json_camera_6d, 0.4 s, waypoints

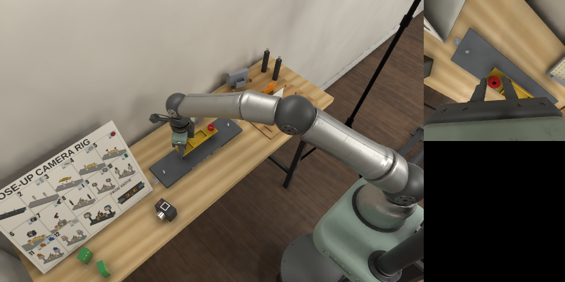R -105 20 1174, -1 58 82, 7 -81 58, 35. Base. Camera 1060, 1 -58 -82
{"arm": {"position": [-0.105, 0.020, 1.174], "rotation": [-0.998, -0.064, 0.030, 0.069, -0.815, 0.576], "gripper": 0.035}, "base": [0.000, 0.000, 0.000]}

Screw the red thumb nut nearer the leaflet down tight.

{"arm": {"position": [-0.106, 0.020, 1.174], "rotation": [-0.691, 0.587, -0.422, -0.723, -0.567, 0.395], "gripper": 0.035}, "base": [0.000, 0.000, 0.000]}
